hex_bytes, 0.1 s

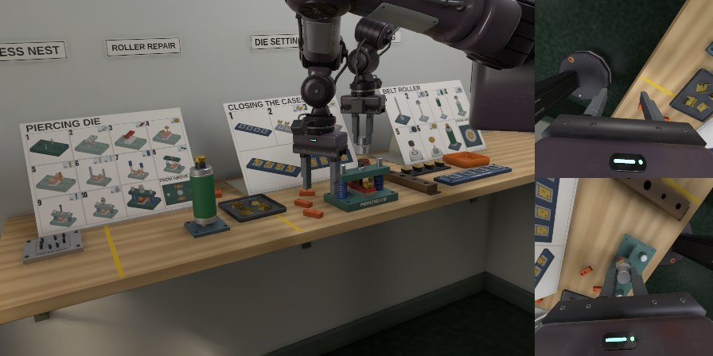R 251 234 1156, 0 100 0, 84 0 -54, 24. L 102 280 891, 0 100 0, -77 0 63, 59. Base. Camera 399, -1 28 96, 100 5 0

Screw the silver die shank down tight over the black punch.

795807802801804630FEC80080080080080080076E800800800
